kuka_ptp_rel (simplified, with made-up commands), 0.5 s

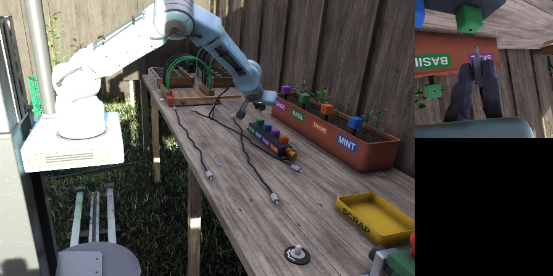R joints 45 56 50 98 -1 17 -73, 679 -30 111, 50 51 -70, -72 70 0, 13. Torso joints 530. Base. Camera 159 -1092 448, 27 89 -37, 96 -28 3

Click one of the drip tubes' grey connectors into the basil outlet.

PTP_REL {A1 -0.26, A2 0.55, A3 -0.19, A4 -0.10, A5 -0.05, A6 -0.48, A7 0.01}
GRIP(0.0)
